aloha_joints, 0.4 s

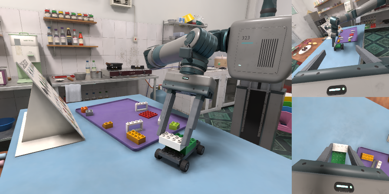R joints 77 15 -75 85 -127 88 62, 760 -24 923, 43 2 -90, 6 -100 1, 62. L joints 31 56 -2 106 -61 79 -53, 562 304 1109, 25 -90 -35, -97 -20 -17, 128. Torso joints 684. Base. Camera 1102 204 1135, -70 -67 -26, -69 72 1
[0.540, 0.970, -0.028, 1.852, -1.073, 1.374, -0.926, 1.00, 1.338, 0.270, -1.313, 1.481, -2.218, 1.534, 1.077, 0.49, 0.684, 0.000, 0.000, 0.000]

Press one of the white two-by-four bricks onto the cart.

[0.540, 0.969, -0.028, 1.852, -1.072, 1.374, -0.927, 1.00, 1.331, 0.267, -1.317, 1.477, -2.227, 1.527, 1.080, 0.41, 0.684, 0.000, 0.000, 0.000]
